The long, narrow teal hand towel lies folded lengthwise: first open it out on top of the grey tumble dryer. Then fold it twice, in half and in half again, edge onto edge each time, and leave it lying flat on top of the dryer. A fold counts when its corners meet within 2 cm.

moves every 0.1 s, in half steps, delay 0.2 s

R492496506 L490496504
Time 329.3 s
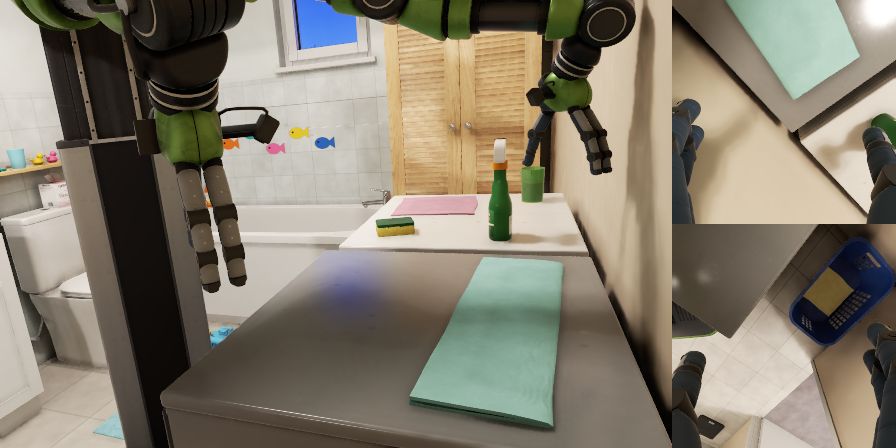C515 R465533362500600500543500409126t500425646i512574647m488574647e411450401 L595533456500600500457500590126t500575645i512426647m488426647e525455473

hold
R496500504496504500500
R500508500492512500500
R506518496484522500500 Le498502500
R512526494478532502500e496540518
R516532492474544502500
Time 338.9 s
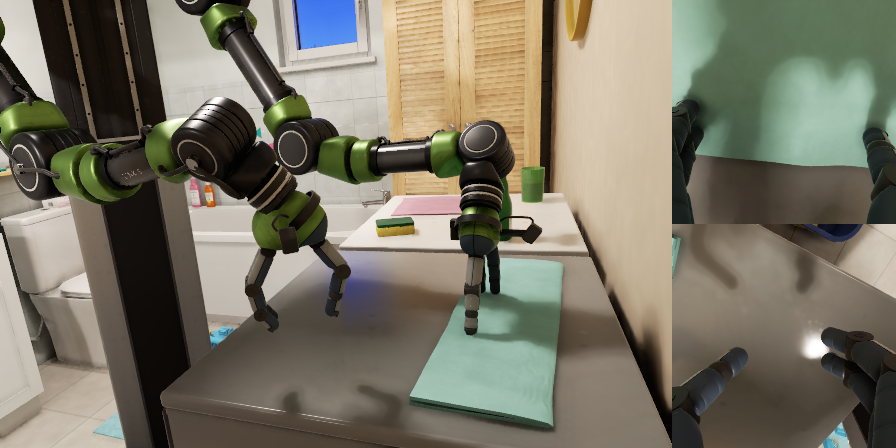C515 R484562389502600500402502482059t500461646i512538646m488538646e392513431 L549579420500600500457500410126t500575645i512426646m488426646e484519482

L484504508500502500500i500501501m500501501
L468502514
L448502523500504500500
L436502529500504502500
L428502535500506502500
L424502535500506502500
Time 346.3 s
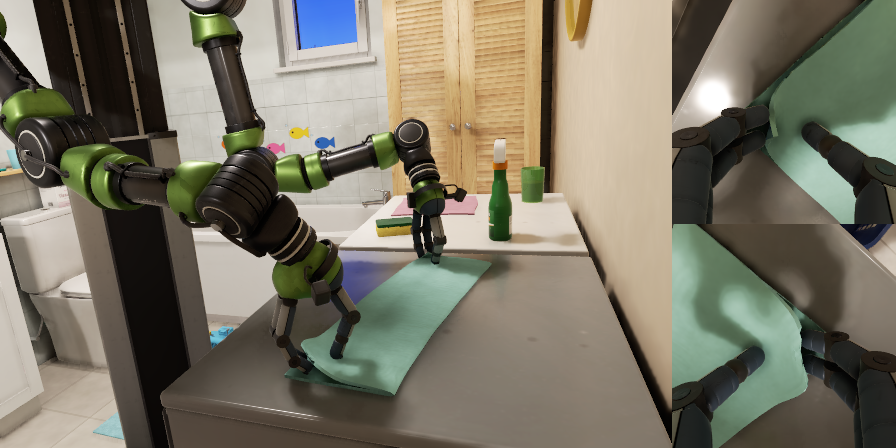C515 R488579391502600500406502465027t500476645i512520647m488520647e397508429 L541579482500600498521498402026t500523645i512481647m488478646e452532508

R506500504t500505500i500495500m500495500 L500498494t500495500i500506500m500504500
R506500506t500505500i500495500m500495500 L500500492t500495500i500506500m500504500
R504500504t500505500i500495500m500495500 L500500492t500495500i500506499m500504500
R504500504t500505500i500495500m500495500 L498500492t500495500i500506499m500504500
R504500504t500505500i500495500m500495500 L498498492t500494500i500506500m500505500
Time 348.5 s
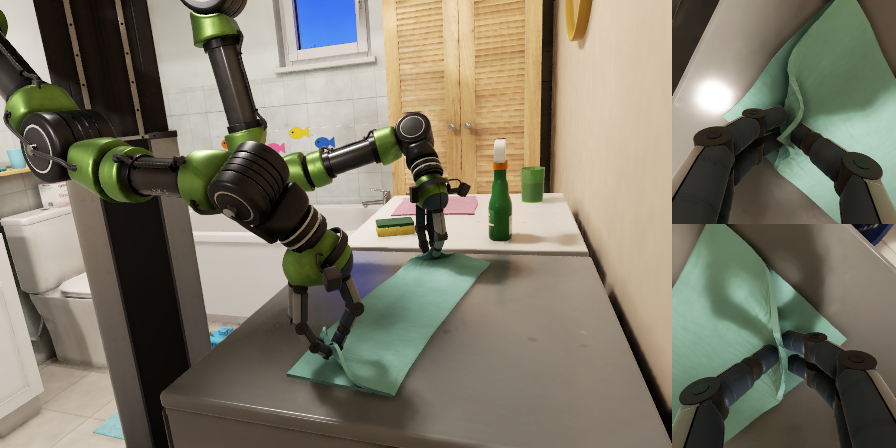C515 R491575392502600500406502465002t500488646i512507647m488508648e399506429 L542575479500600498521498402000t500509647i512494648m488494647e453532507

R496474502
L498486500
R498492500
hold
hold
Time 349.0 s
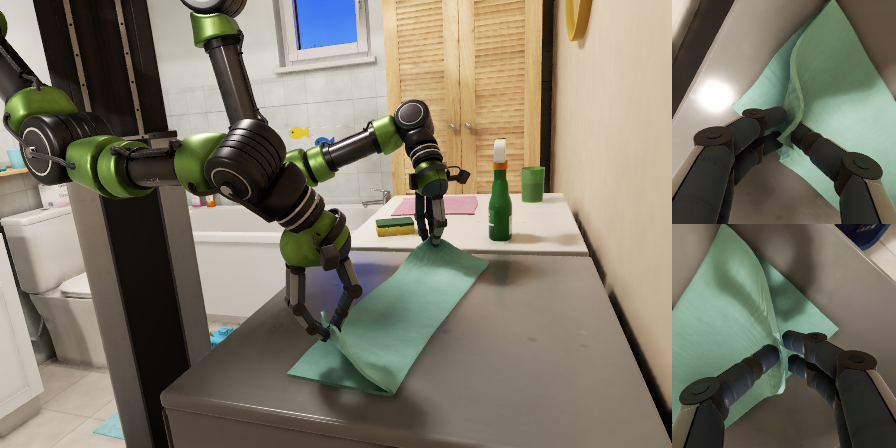C515 R491569392502600500406502465002t500488646i512507647m488508648e398507429 L542569479500600498521498402000t500509647i512494648m488494647e454532507

hold
R522468488498498498500 L518468492500498500500
R548438476496498496500 L540438484
R572412465494496492500 L562412475500496500500
R582404461492496490500 L570404471500496500500
R582400461488494488500 L572402471500494500500
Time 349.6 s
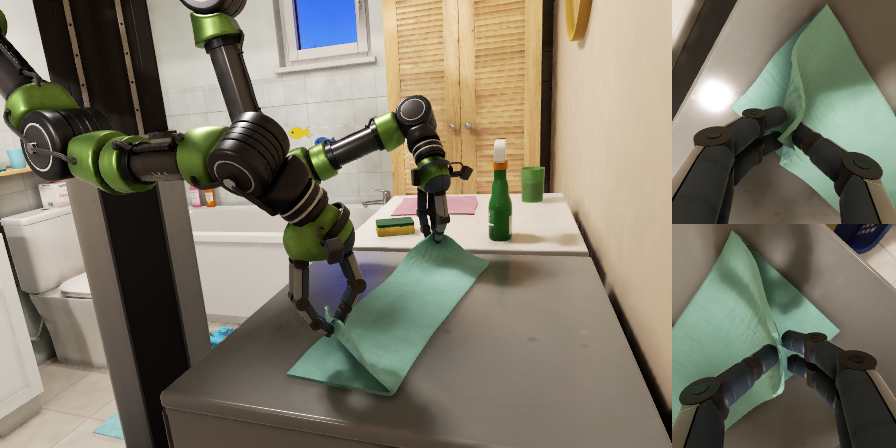C515 R493566391502600499407502464002t500488646i512507647m488508648e401504428 L544566478500600498522498402000t500509647i512494648m488494647e457531507

R580398461486494486500 L570400471500494500500
R578398461484494484500 L568398471
R578398461484496480500 L568398471502496500500
R578400463482496478500 L566400473502496500500
R576404463480496476500 L566404473502494500500
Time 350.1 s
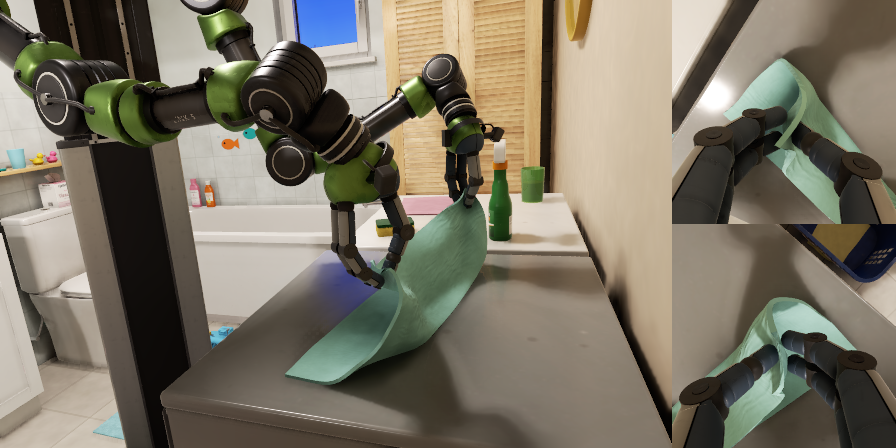C515 R510547382510599492408506461002t500488646i512507647m488508648e412488422 L559547472500600498525498403000t500509646i512494648m488494647e476526503

R572406465476496472500 L564406473
R570408467474496466500 L562408473500494500500
R564412467472496462500 L560410475
R562416469470496458500 L558414477500496498500
R556422471470496458500 L554418479500496498500
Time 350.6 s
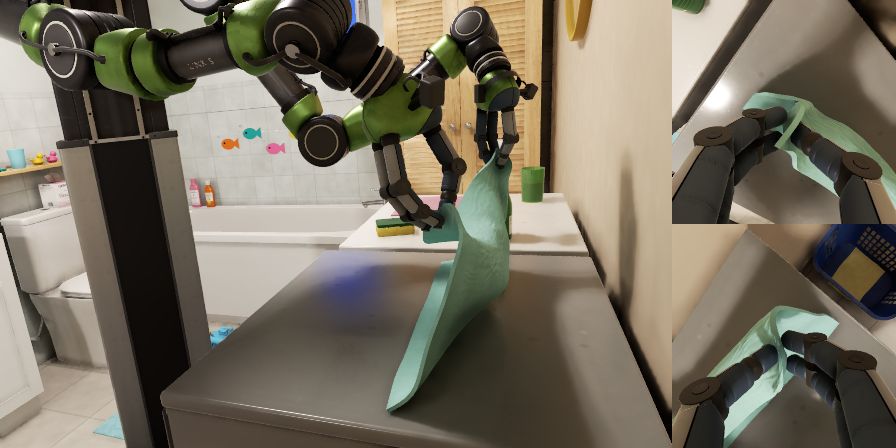C515 R526529375526594479411515457002t500487646i512506647m488508648e419475420 L572529467499600499528499404000t500509646i512494648m488494647e494517499

R554428473470496458500 L550424479
R550432475470496458500 L548428480500496500500
R546438478470496458500 L542436482
R530454484478498468500 L530452488
hold
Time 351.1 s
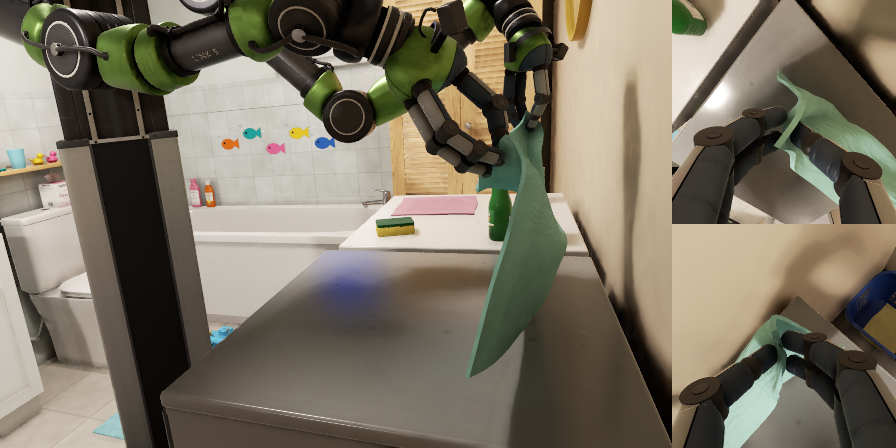C515 R539514368550578463418529450002t500487646i512506647m488507648e419476421 L583514462499600499531499405000t500509646i512494648m488494647e507505495

R500488498494500492500
hold
hold
hold
hold
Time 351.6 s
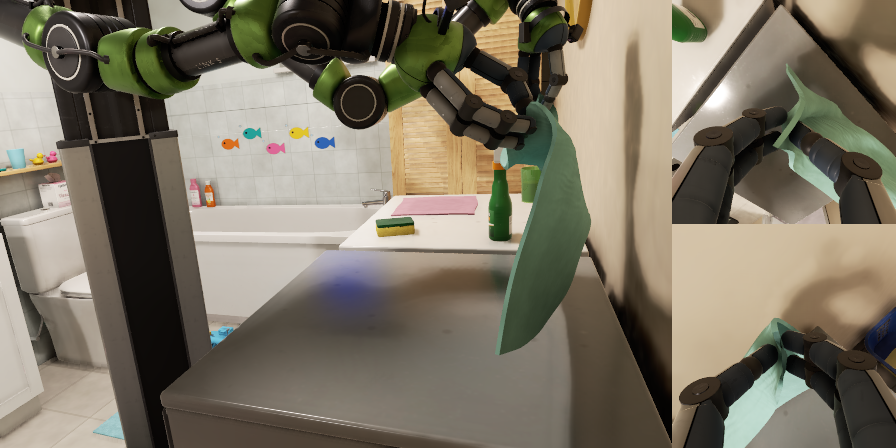C515 R543509365561566456423534446002t500487647i512506647m488507648e419476421 L587508460499600499531500405000t500509646i512494648m488494647e512500493

hold
R494494504
R492494504
hold
hold
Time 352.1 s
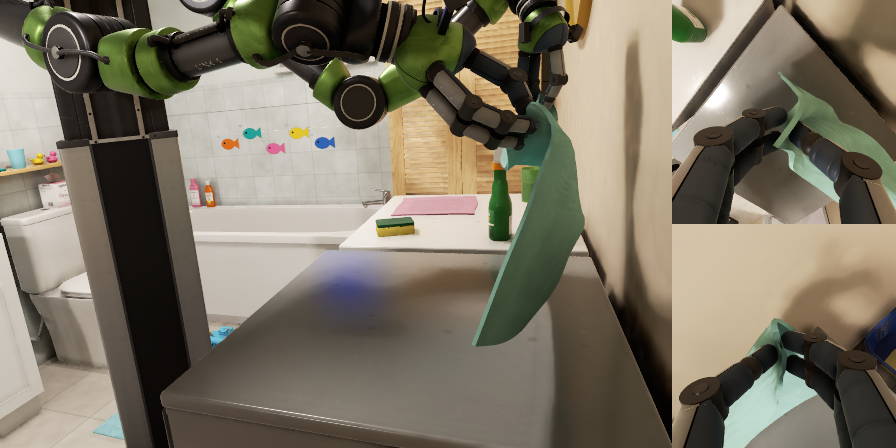C515 R543509365561566456423534446002t500487647i512506647m488507648e419477421 L587508460499600499532499405000t500509646i512494648m488494647e512500493

hold
hold
hold
hold
hold
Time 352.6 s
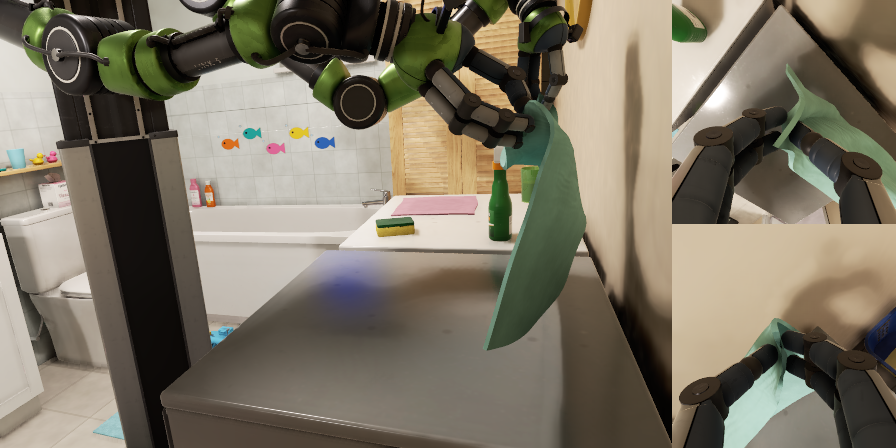C515 R543508366561566456423534446002t500487647i512506647m488507648e418477421 L587508460499600499532499405000t500509646i512494648m488494647e512500493

hold
hold
hold
hold
hold
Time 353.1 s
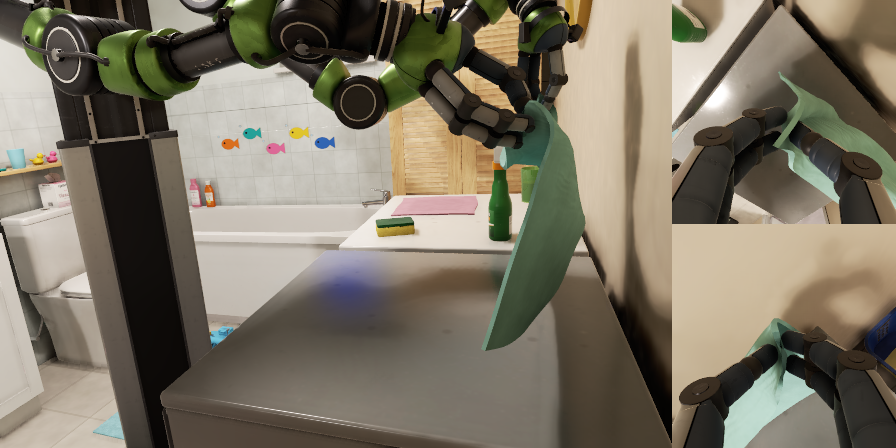C515 R543508366561566456423534446002t500487647i512506647m488507648e418477421 L587508460499600499532499405000t500509646i512494648m488494647e512500493

hold
hold
hold
hold
hold
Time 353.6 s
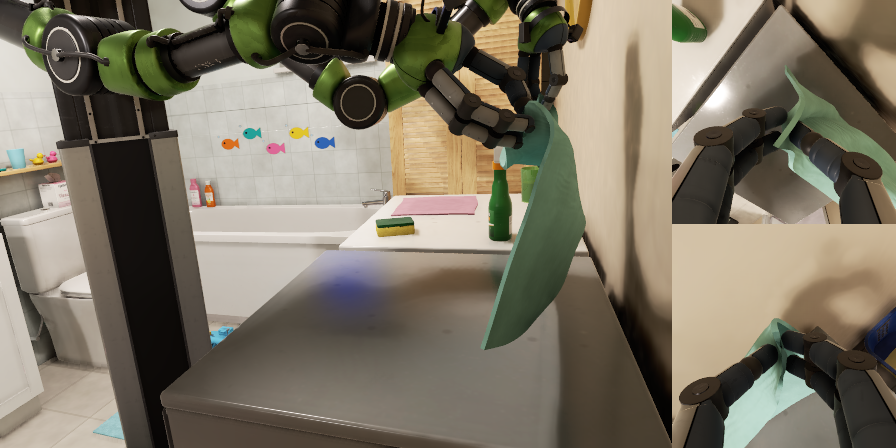C515 R543508366561566456423534446002t500487647i512506647m488507648e418477421 L587508460499600499532499405000t500509646i512494648m488494647e512500493

hold
R492498504502500502500 L494500502
R480508510506500514500 L480510508
R466520516512502526500 L464524514
R452530522518502536500 L450534523
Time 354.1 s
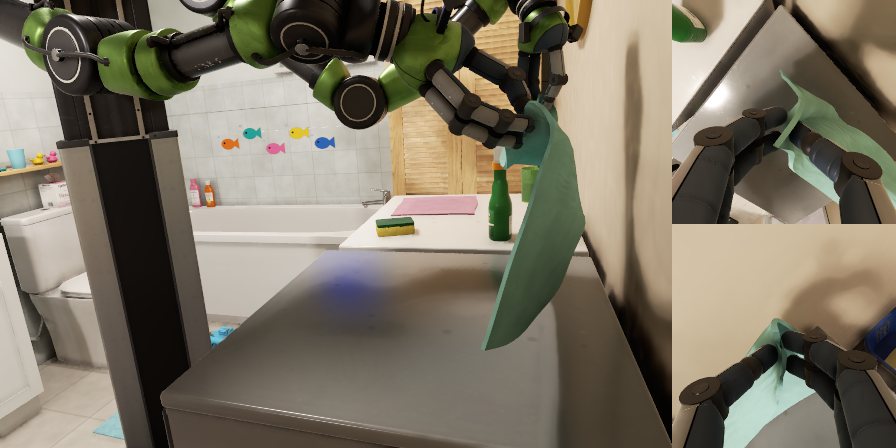C515 R543508366560567456423534446002t500487647i512506647m488507648e418477421 L587508460499600499532499405000t500509646i512494648m488494647e511500493

R444536525522504542500 L442540525
R440538525522504542500 L440542527
R438540525524504542500 L436542529
R434540527524502542500 L432544531
R430540529526502542500 L428544533
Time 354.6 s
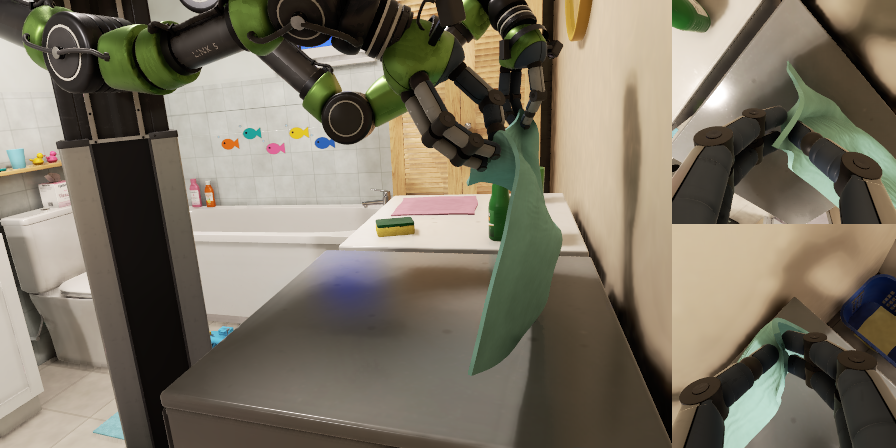C515 R534516370542584465416521451002t500487646i512506647m488507648e419476421 L578516464500600499532499405000t500509646i512494648m488494647e502510496

R426542531526502540500 L424546533
R422546533526502536500 L422546535
R422552533526502532500 L422554535
R420560533526500528500 L422560535
R422570533524500522500 L422570535
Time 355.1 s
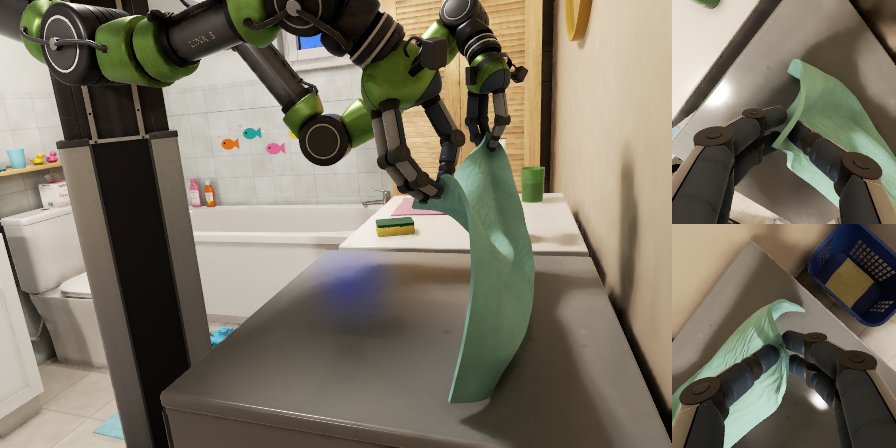C515 R522524375519596479411508454002t500487646i512506647m488508648e419474420 L566524470500600499532499405000t500509646i512494648m488494647e491518500

R424576531522500518500 L422576533
R424582531518500516500 L424580533
R426582531514500514500 L426582533502500500500
R428580531508500510500 L428578533
R430576531504500510500 L430576531504500502500
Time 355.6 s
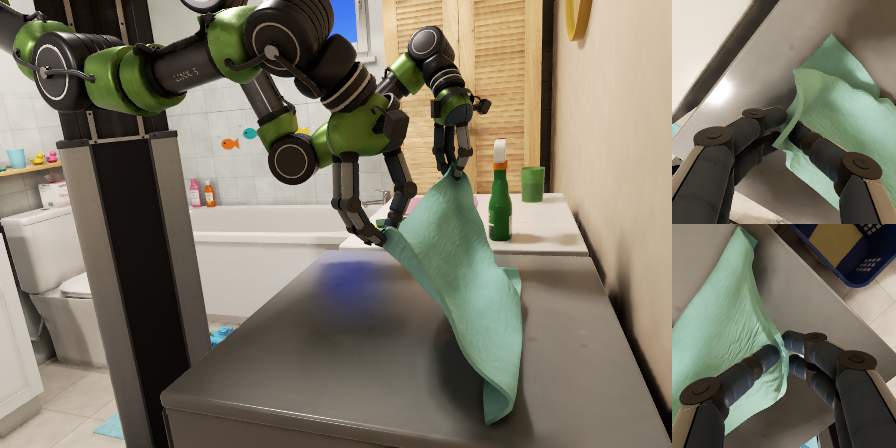C515 R508538381505600495411502455002t500488646i512506647m488508648e414484420 L552538476499600499532499405000t500509646i512494648m488494647e473527504

R434572531500500508500 L432572529504500502500
R436570529498500510500 L434570527506500502500
R438570529496500510500 L436570527510500504500
R438568529494500512500 L436568527512500504500
R436568529492500512500 L436566527516500504500
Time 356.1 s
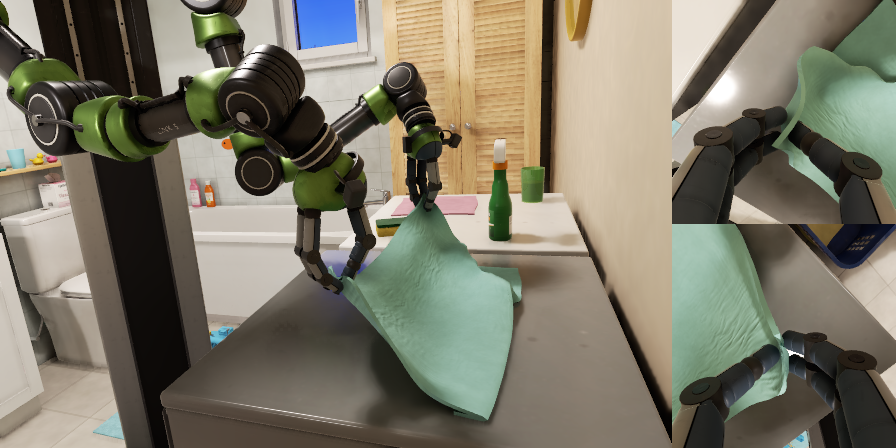C515 R495553387498600498411497455002t500488646i512506647m488508648e405498424 L539553482499600501532502405000t500509646i512494648m488494647e455532507

R434564529492500514500 L434564527516500506500
R436556529492500514500 L438556527516500506500
R440548527492500514500 L440546525516500506500
R446540525492500514500 L446538523516500504500
R450534525492500514500 L448534523516500504500
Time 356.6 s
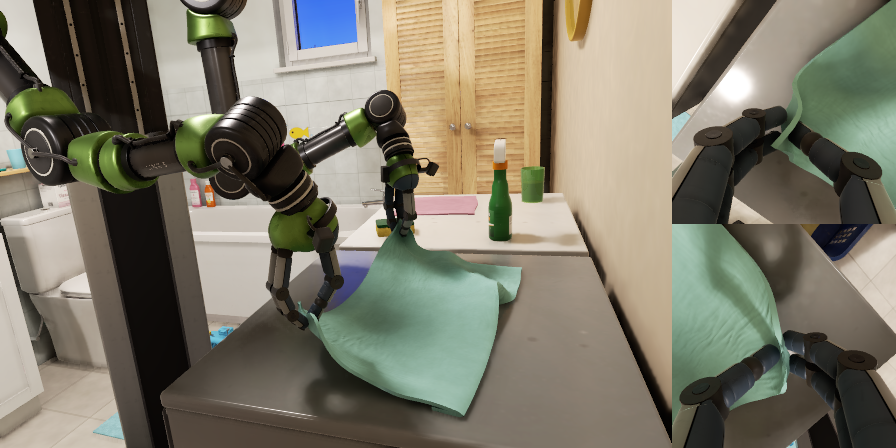C515 R483566393489599494411488456002t500488646i512507647m488508649e397508431 L527566488495599511531512406000t500509646i512494648m488494647e441532509

R450530525494500516500 L448530523516500504500
R452524522492500516500 L450524521516500506500
R464516516 L462516514
R478508510
hold
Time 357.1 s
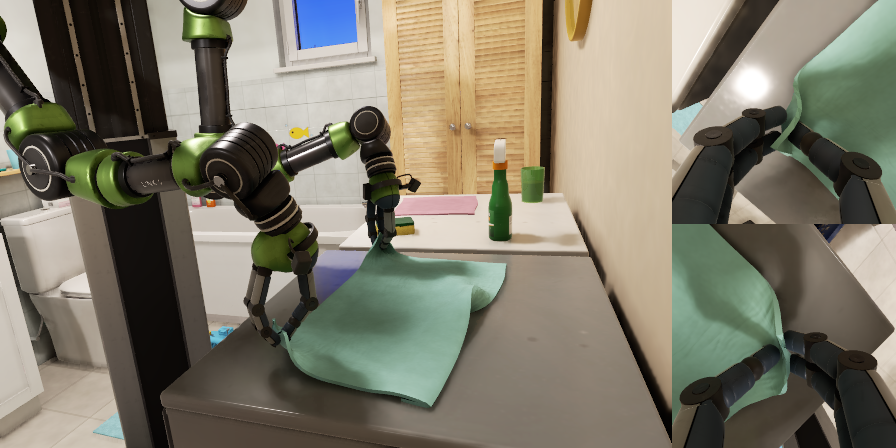C515 R473573397479597489413477456002t500488646i512507647m488508649e392514436 L517573492492597521531522408000t500509646i512494648m488493647e432532510

hold
hold
hold
hold
R498498500
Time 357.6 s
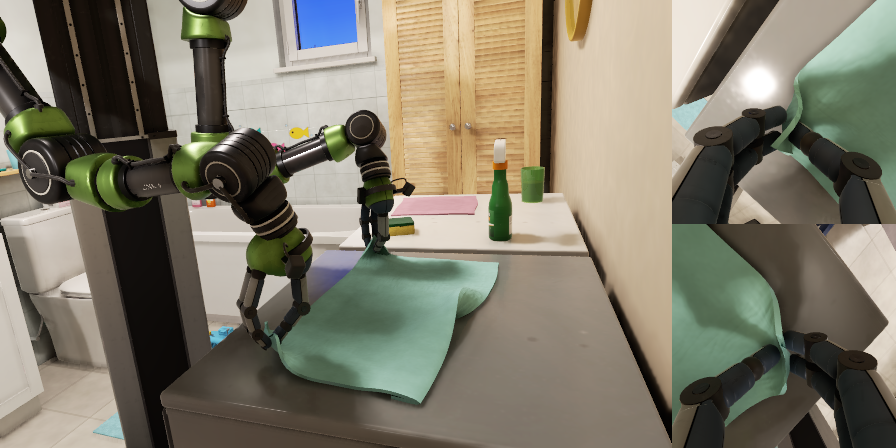C515 R471574398477596488414474457002t500488646i512507647m488508649e391515437 L514574493491597524531526408000t500509646i512494648m488493648e430532510

R500500500
hold
hold
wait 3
R522468488496500490500 L524470492498500498500
R546438476494498482500 L550440481496500494500
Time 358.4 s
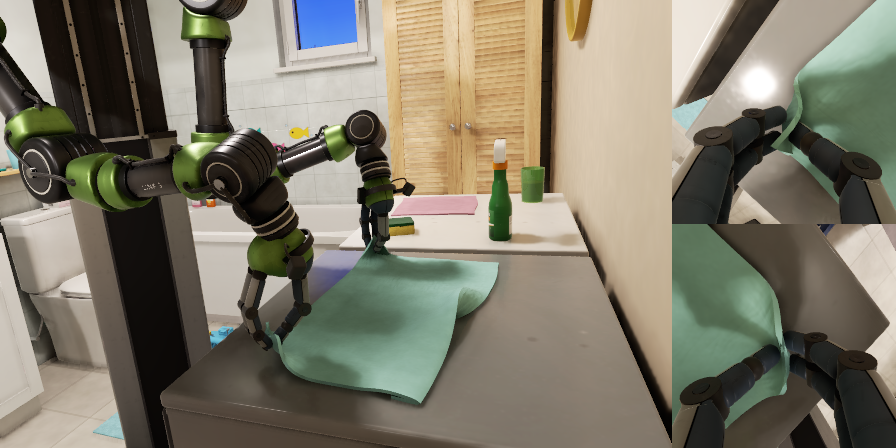C515 R471575398477596488414474457002t500488646i512507647m488508649e391515437 L514574493491597524531525408000t500509646i512494648m488493648e430532510

R568414463490498474500 L574414473494500492500
R576406461490496472500 L584406469494500492500
R580406459488496470500 L586404467494500494500
R580404459488496468500 L588406467492502494500
R582404459486496468500 L588406467492502494500
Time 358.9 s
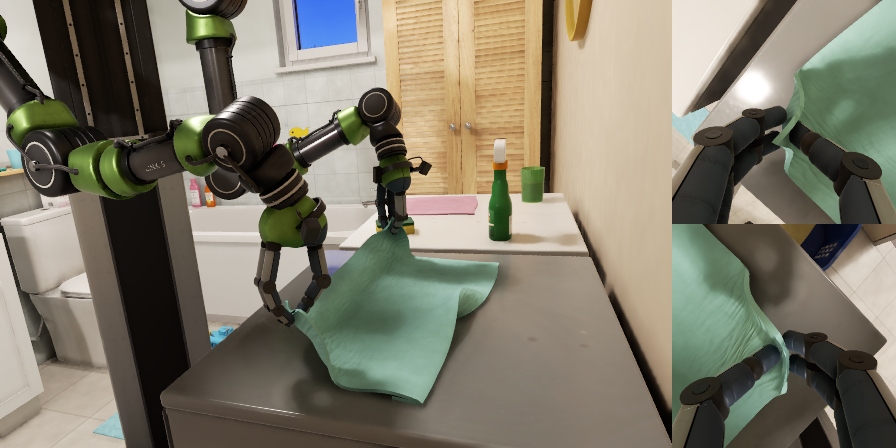C515 R481563393489598483411483457002t500488646i512507647m488508649e394512435 L525562489495598521531522408000t500509646i512494648m488493648e440532509

R582406459486496468500 L588408467492500494500
R584408459486496468500 L590408465492500494500
R584412459486496466500 L592412463490500494500
R584416459488496466500 L592414463490500494500
R584420459488496466500 L588418463490500496500
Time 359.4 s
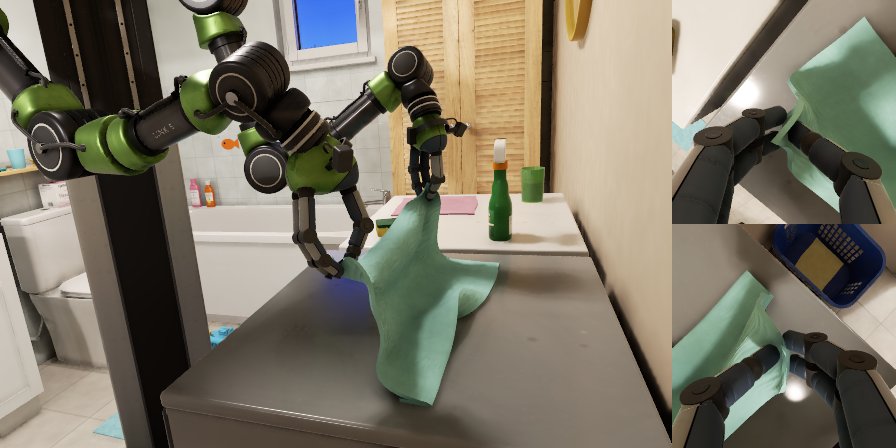C515 R498545384510596474411497455002t500488646i512507647m488508648e400506431 L543545482498599516532516406000t500509646i512494648m488493648e462530505

R582422459488496468500 L588420463490500496500
R582424461486498468500 L586424463490500498500
R582426461486498468500 L588426463490500498500
R584428463486496468500 L588428463490500498500
R586430463486496466500 L590428461490500498500
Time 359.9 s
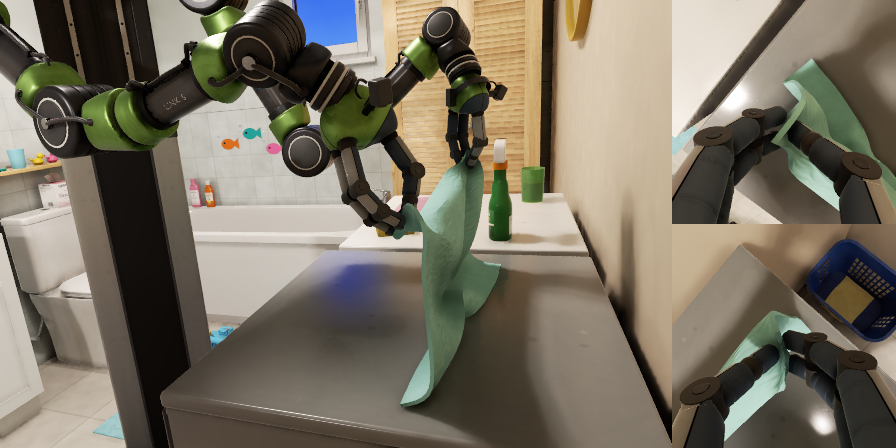C515 R516530376531589466413512453002t500488646i512507647m488508648e407498427 L561530474500600509532509406000t500509646i512494648m488493647e484523500

R586432461486496466500 L590430461490500500500
R588434461486496466500 L592432459488500500500
R584438463486496468500 L586436461488500500500
R560454473490498476500 L564452471
hold
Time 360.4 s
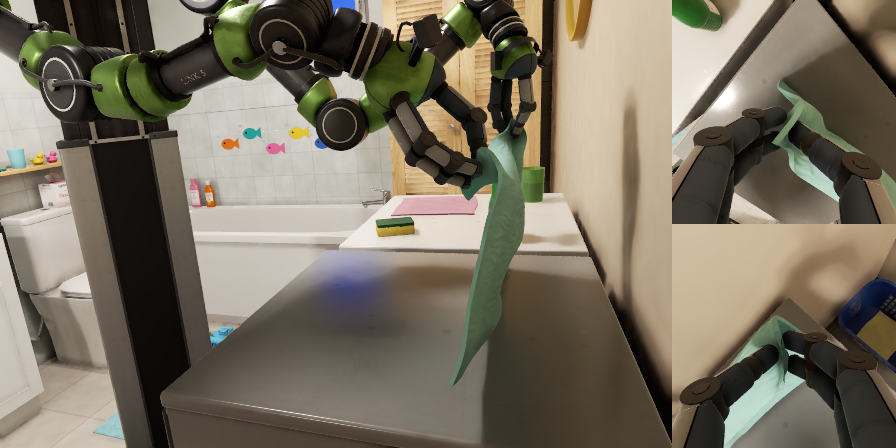C515 R536515367552575459419527448002t500487646i512507647m488507648e416482422 L581515465499600502532502405000t500509646i512494648m488493647e505507496

hold
hold
hold
hold
hold
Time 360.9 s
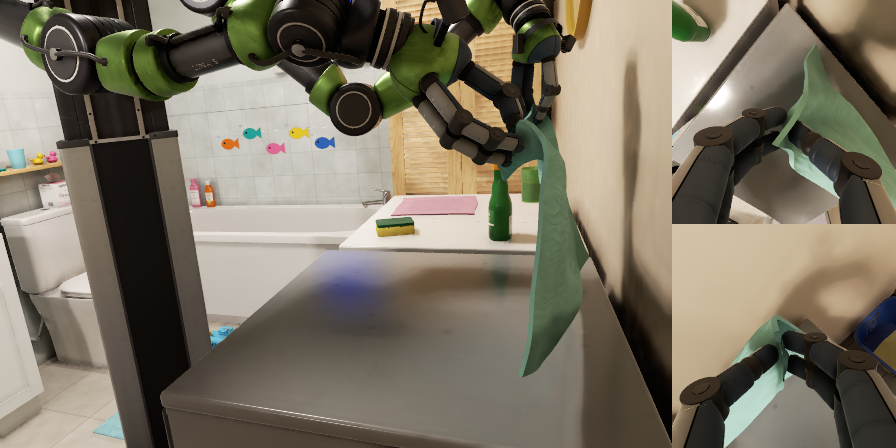C515 R541512365556571457421531447002t500487647i512507647m488507648e418477421 L586512463500600500532500405000t500509646i512494648m488493647e509503495

hold
R494496504
L498498502
R492494504
hold
